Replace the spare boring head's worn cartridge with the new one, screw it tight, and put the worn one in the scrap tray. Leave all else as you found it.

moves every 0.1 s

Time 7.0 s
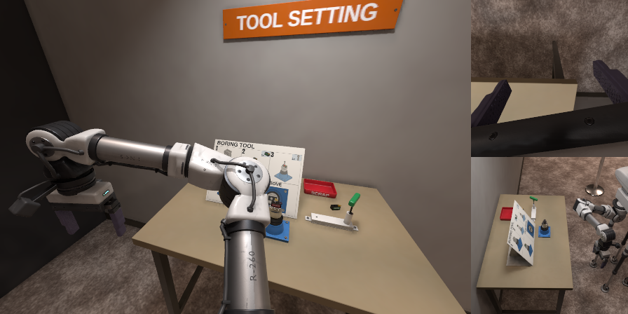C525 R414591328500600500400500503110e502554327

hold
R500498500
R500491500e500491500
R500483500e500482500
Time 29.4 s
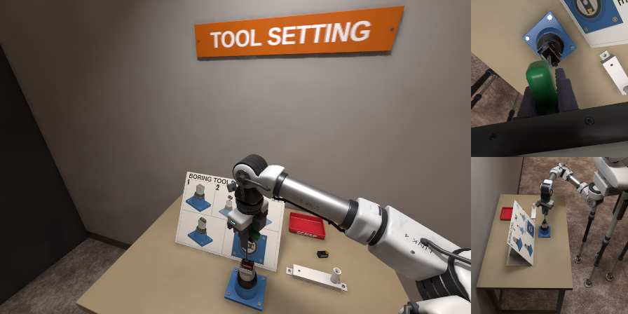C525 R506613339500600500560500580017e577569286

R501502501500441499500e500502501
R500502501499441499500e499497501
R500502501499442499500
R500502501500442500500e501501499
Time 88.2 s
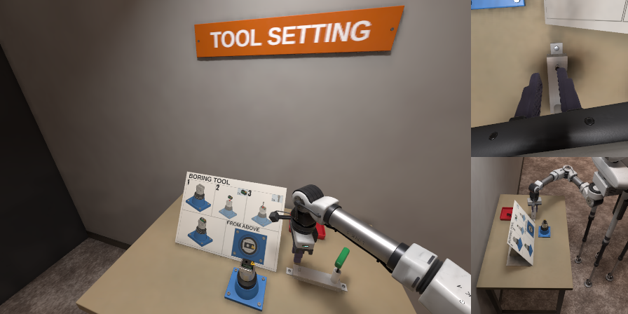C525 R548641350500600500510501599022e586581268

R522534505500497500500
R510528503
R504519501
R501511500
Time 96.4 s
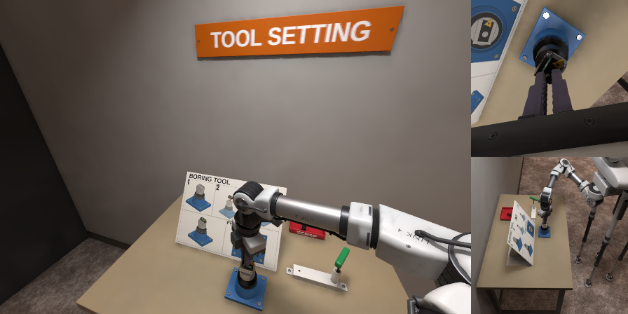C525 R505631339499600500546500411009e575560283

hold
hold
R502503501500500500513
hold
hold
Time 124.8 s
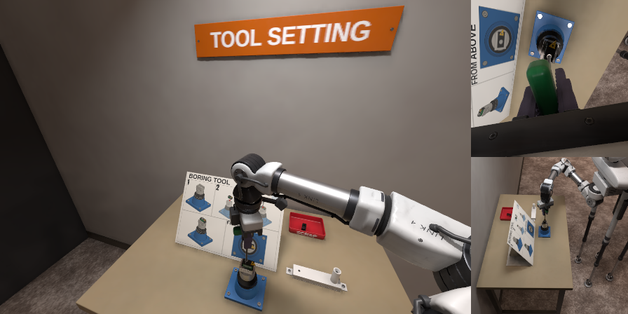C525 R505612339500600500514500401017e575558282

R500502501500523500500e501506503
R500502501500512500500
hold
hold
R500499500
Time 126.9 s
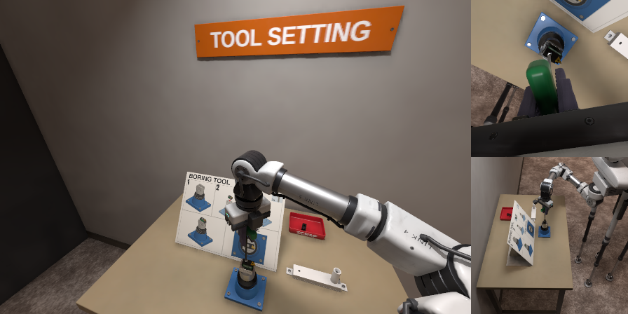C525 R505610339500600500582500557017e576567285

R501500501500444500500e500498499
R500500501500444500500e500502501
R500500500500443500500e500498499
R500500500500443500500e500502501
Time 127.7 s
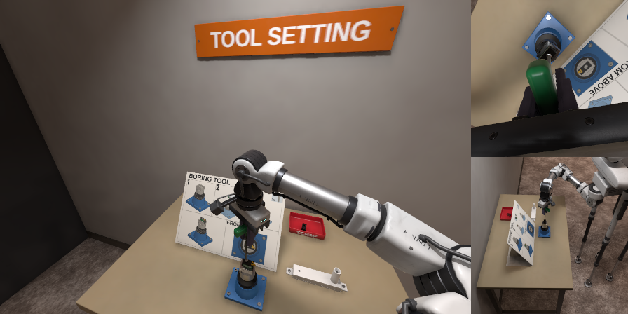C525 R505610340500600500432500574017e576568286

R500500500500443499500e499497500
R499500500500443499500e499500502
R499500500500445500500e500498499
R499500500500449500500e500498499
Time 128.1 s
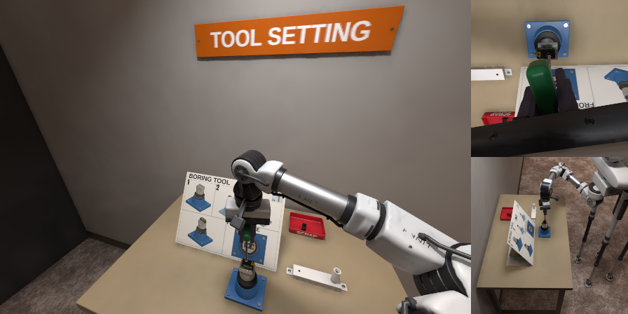C525 R505610340500600500400500498017e576567286

R500500500500456500500
R499500500500467500500
R500501500500478500500
R500501500500489500500
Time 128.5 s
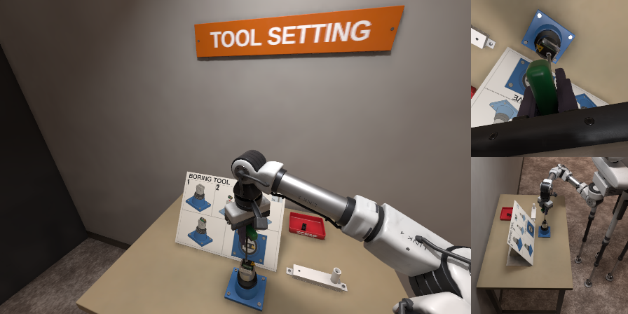C525 R505610340500600500414500449017e576570287

R500500500500496500500
R500500500
hold
hold
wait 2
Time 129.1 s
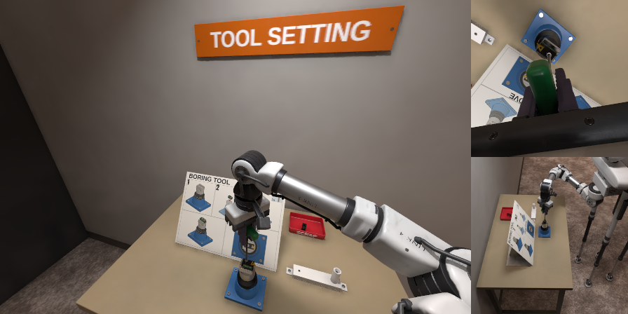C525 R505610340500600500416500446017e576571287

R500502500
R500504500
R500505500
R500505500500501500500
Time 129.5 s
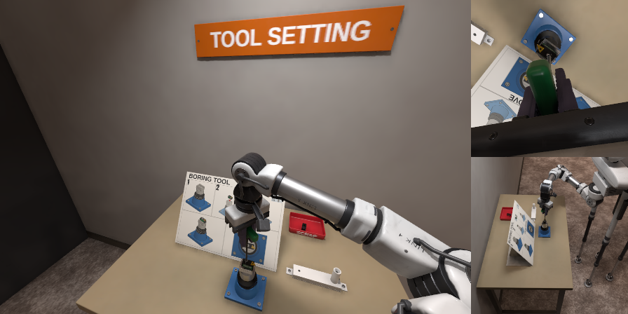C525 R505612340500600500416500446017e576572287

R500503500500506500500
R500502500500514500500
R501502500500528500500e500488494
R501502500500541500500
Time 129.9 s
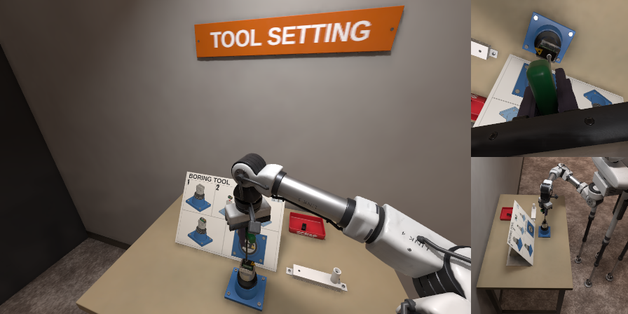C525 R505612340500600501403500474017e576569286

R501502500500550500500
R501502500500555500500
R501502500500558501500
R501502500500559501500e498489495
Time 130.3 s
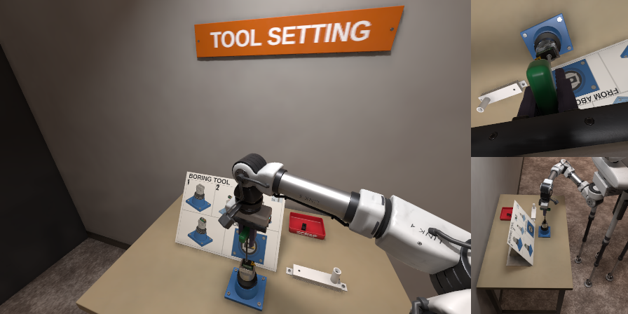C525 R505612340500600501415500553017e576561283

R501502500499558500500e498491497
R500502500499558500500e500499500
R500502499500559500500e500497498
R500502499500558500500e501501499
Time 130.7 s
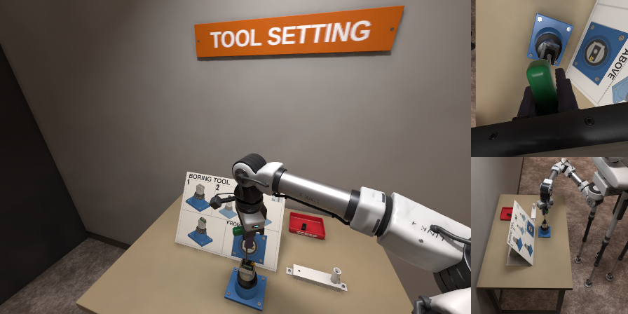C525 R506612339500600500486500599017e575559282

R500502499500558501500e501500498
R500502499500558500500e501503501
R499502499500559500500e500499500
R499502500500559500500e500501501
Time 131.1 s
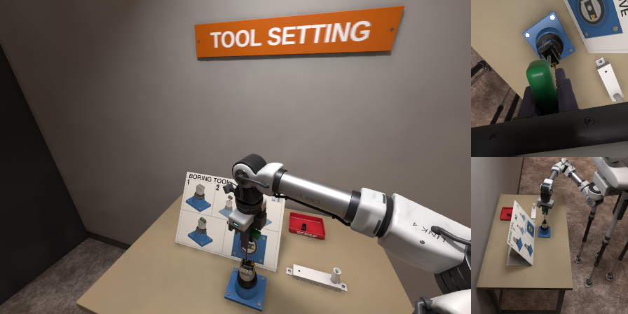C525 R506613339500600500567500574017e575559282

R499502500500558501500e501503500
R499502500500558501500e501502500
R499502500500558501500e500500500
R499502500500558500500e500499500
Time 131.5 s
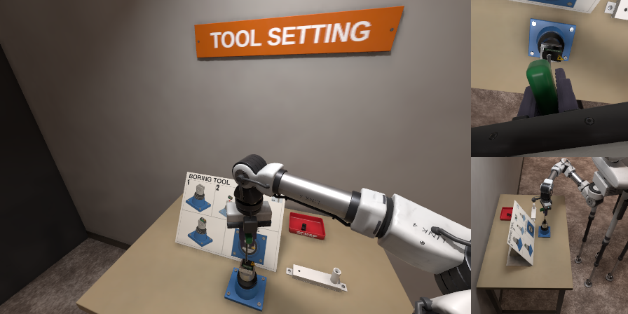C525 R505613339500600500600500497017e575559282

R499502500500559500500e500502501
R499502501500559500500e500500500
R499502501500558501500e501504501
R499502501500557501500e500500500
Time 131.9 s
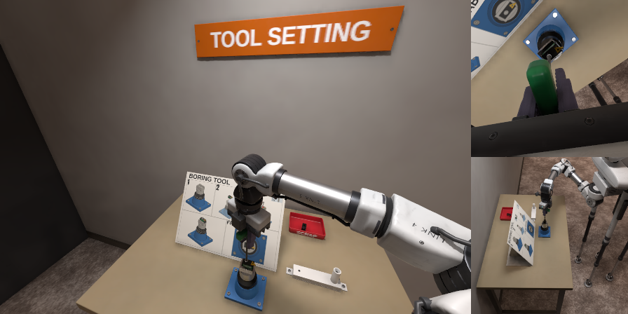C525 R505612339500600500562500422017e575559282

R499502501500554500500e500502502
R500502501500549500500e500501501
R500502501500536500500
R500502501500523500500
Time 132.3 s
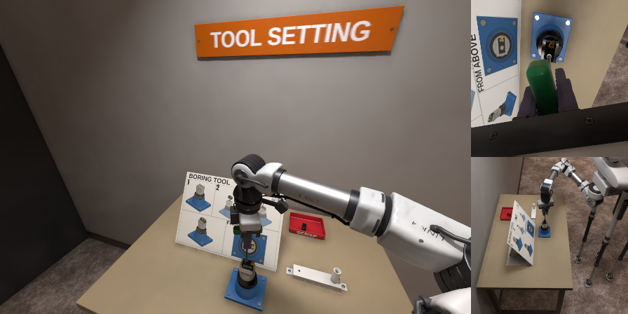C525 R505613339500600500505500400017e575558282

R500502501500511500500
R500502500500504500500
hold
hold
R500499500
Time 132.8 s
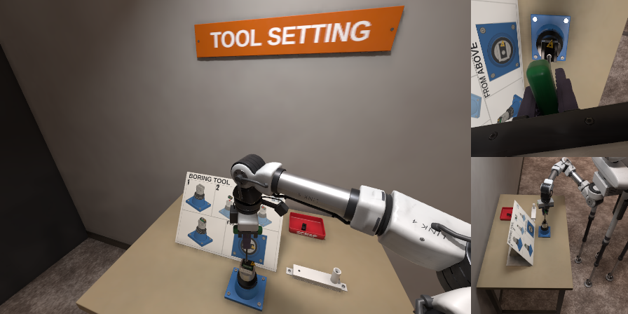C525 R505613339500600500499500400017e574557282

R500497500
R500495501500499500500
R500494500500496500500
R500496500500488500500
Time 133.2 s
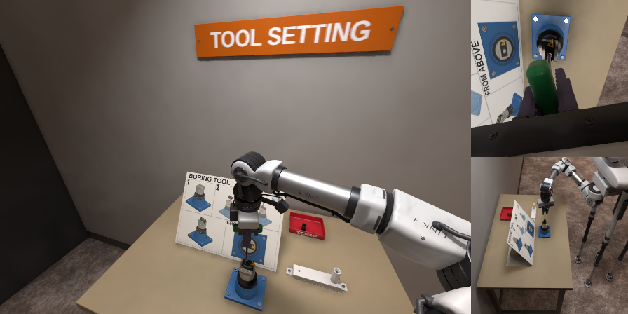C525 R505611339500600500501500400017e574556281

R500498500500479500500
R500500500500467500500
R500500499500457500500
R500500499500450500500e504524509
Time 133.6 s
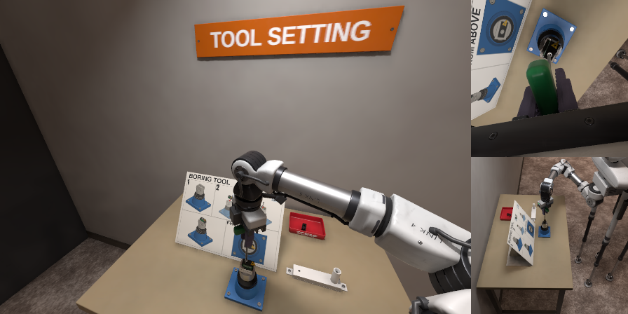C525 R505610339500600500547500411017e576562283

R501500499500446499500
R501501500500444499500e501511505
R500500500500443500500e500504502
R501499500500443500500e500498499
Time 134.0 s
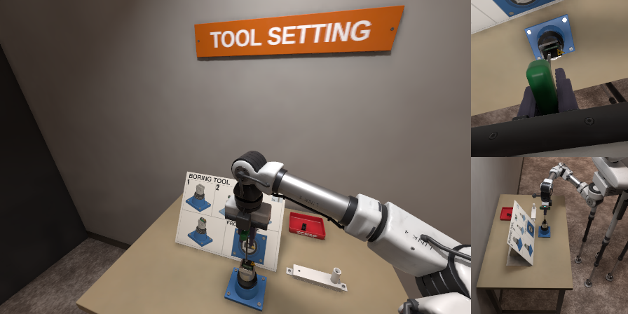C525 R505610339500600500597500475017e576568286

R501500500500443500500e500501500
R501500500500444500500e500498499
R501500500500444500500e500501500
R501500500500443500500e500498499
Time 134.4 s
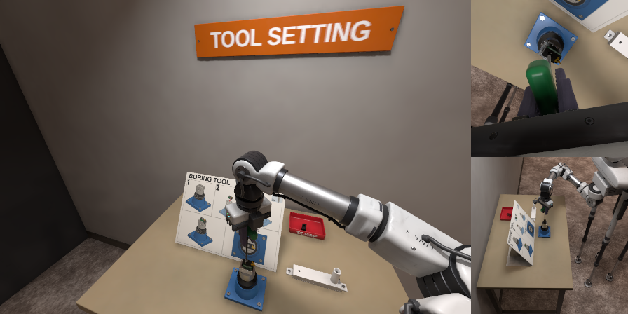C525 R506610339500600500583500556017e577568285

R500500501500443500500e500501501
R500500501500444500500e499498500
R500500501500444500500e500501500
R500499500500443500500e500498499
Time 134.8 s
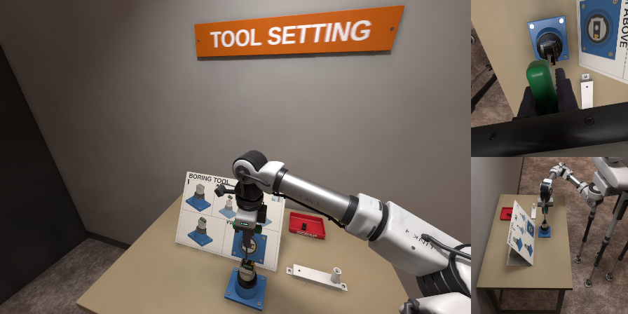C525 R506610339500600500512500599017e576567286

R500500500500443500500e500501501
R500500501500443500500e500498500
R499500501500443500500e500501501
R499500500500444500500e499496499
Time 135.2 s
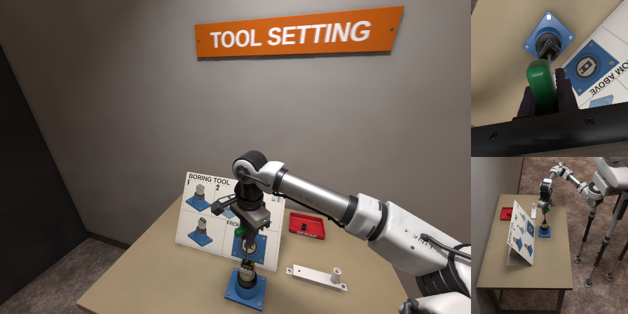C525 R505611340500600500433500574017e576568286

R499500500500444500500e500500500
R500499500501443500500e500503501
R500500500500444500500e500502501
R500500500500449499500
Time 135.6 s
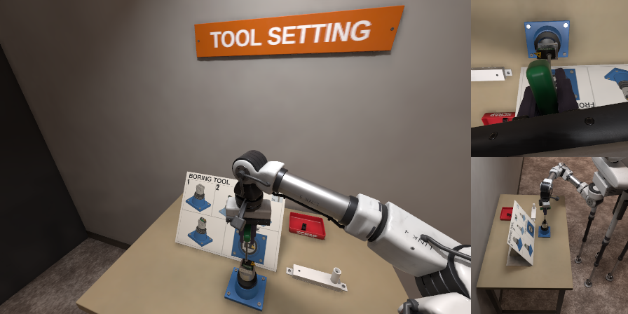C525 R505610340500600500400500499017e576568286

R499500500500456499500
R499501500500468500500
R500501500500479500500
R500501500500488500500
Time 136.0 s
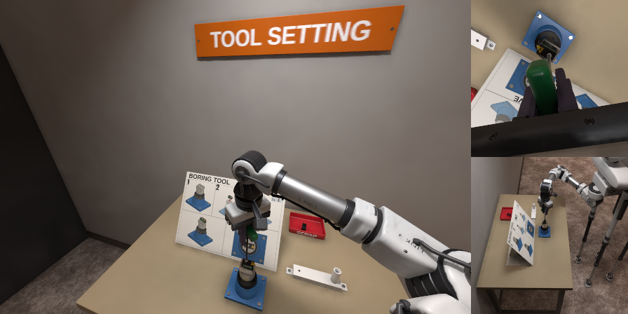C525 R505611340500600500413500450017e576573288

hold
hold
R500500500500500500500
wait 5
R499502501
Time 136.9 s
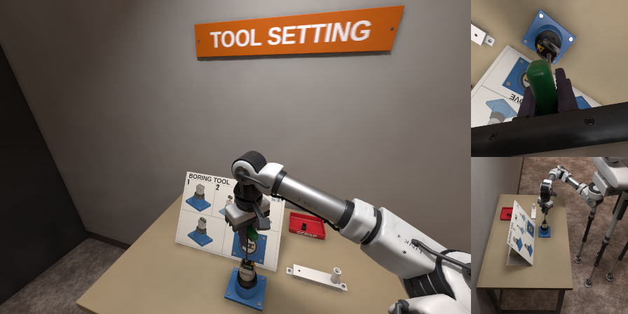C525 R505611340500600500415500447017e576573288

R499504501
R500505500
R500504500500502500500
R500503500500506500500
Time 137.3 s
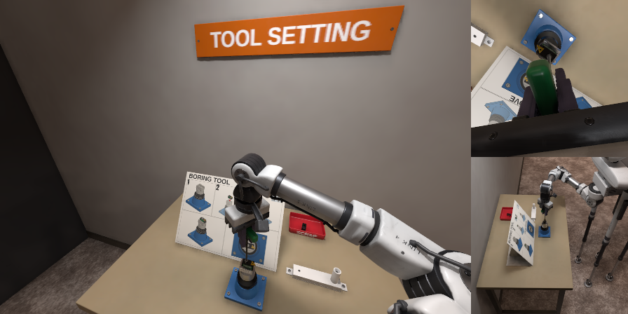C525 R505612340500600500414500448017e576574289

R500502500500517500500e501492496
R501502500500530500500
R501502500500543500500
R501501500500551500500
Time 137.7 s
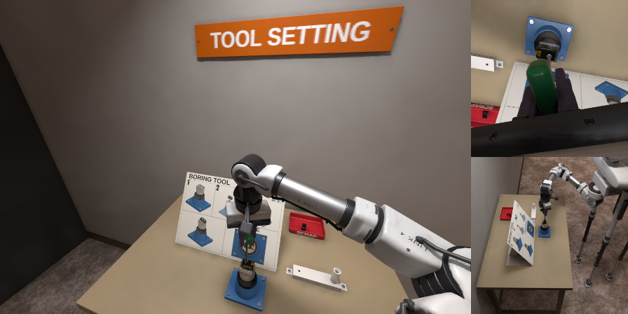C525 R505613340500600500400500496017e576570287

R501501500500555500500
R501501500500557501500e497477490
R501501500500557501500
R500501500500556500500e498490496
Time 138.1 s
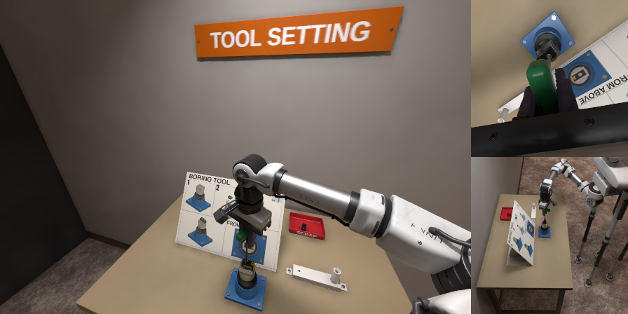C525 R506613340500600500431500573017e575560283

R500501500500556500500e498495498
R500501499500556500500e500501500
R500501499500557501500e500498498
R500501499500557501500e501501499
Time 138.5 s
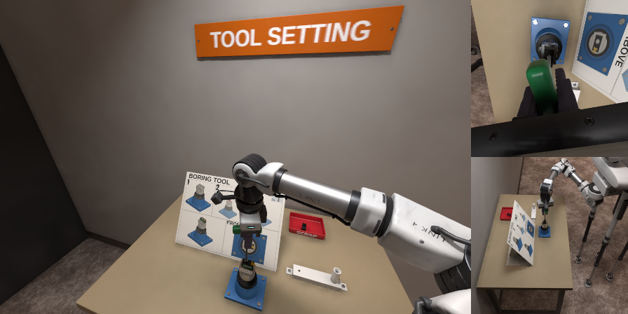C525 R506613339500600500507500600017e575559282

R500501499500557500500e500498499
R499501500500557500500e500501501
R499501500500555500500e499498500
R499501500500549500500e499498500
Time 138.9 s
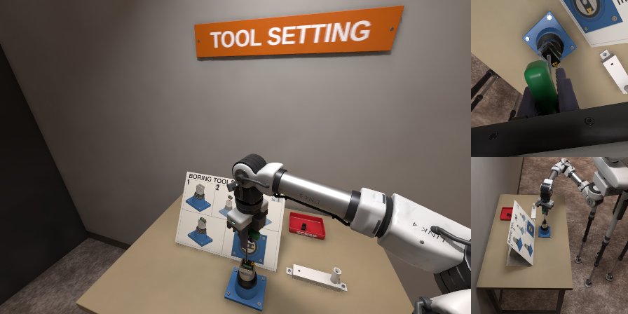C525 R505613339500600500575500566019e575559282

R500501500500537500500e501504501
R500501500500525500500
R500501500500514500500
hold
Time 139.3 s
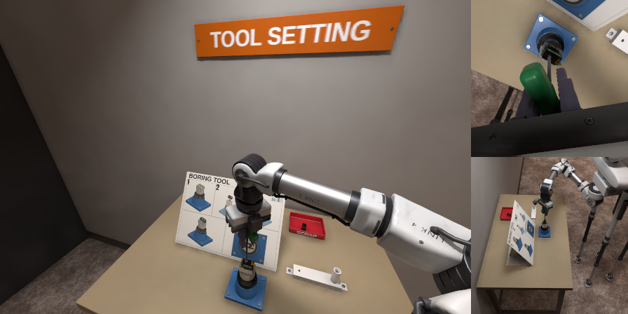C525 R505612339500600500590500543021e575559282

hold
R500501500500494500500
R500501500500484500500
R500500500500481500500
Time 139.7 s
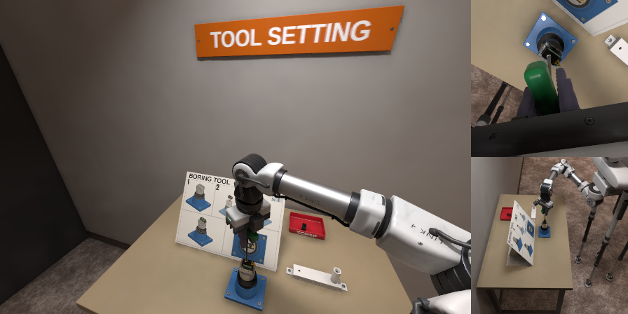C525 R505612339500600500583500556018e576561283

R500498500500483500500
R500495500500490500500
R500493500
R500492500
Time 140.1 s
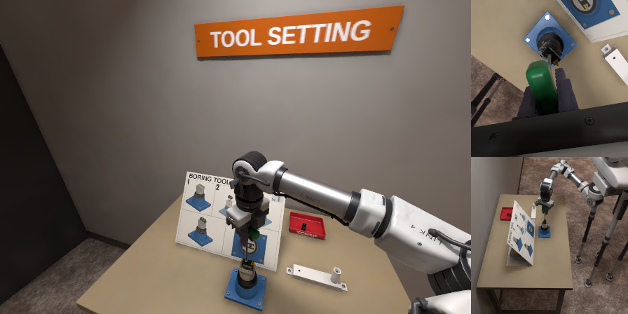C525 R505610339500600500575500566017e576562283

R501491500500501500500
R505491500500503500500
R512492500500507500500
R524495501500514500500
